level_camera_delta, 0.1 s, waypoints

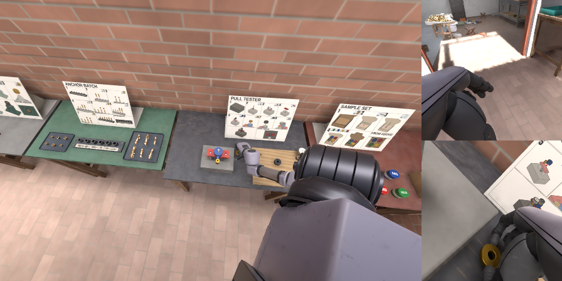R 189 963 393, 0 100 0, -16 0 99, 17, tips 15 24 108, 23 68 109, 5 44 68, -11 40 60, -27 38 55. L -229 767 -307, -49 86 15, 18 -7 98, 96, tips 15 12 123, 26 -105 124, 5 -106 125, -16 -106 122, -40 -102 103. Base. Head -59 63. Camera 1748, 0 89 45, 100 0 0

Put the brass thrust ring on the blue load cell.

R501485500500499499486t501503500i500497499m500500497r500500498l500501498 L500499500 B500500500 E504500
